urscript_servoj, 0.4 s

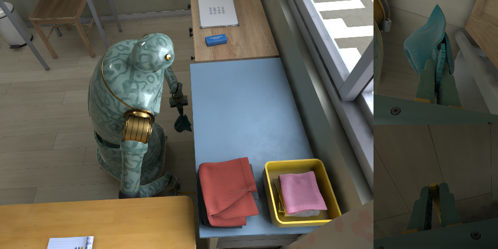R joints 13 38 -48 89 21 -51 65, 289 -262 205, 9 4 -100, -3 100 3, 12. L joints 14 52 -51 128 37 -82 4, 308 220 364, 7 -9 -99, 99 14 6, 5. Torso joints 4. Base. Camera 468 -753 1695, -7 55 -83, 100 4 -6
servoj([0.2186, 0.6640, -0.8412, 1.5542, 0.3650, -0.8893, 1.1269]) # right
rq_move(228) # right
servoj([0.2497, 0.9155, -0.8854, 2.2293, 0.6492, -1.4239, 0.0735]) # left
rq_move(242) # left
set_torso([0.004])
set_base([0.000, 0.000, 0.0000])

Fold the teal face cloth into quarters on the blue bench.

servoj([0.1784, 0.6139, -0.7171, 1.5539, 0.3635, -0.9019, 1.2892]) # right
rq_move(255) # right
servoj([0.2504, 0.9160, -0.8861, 2.2296, 0.6497, -1.4237, 0.0709]) # left
rq_move(248) # left
set_base([0.000, 0.000, -0.0003])
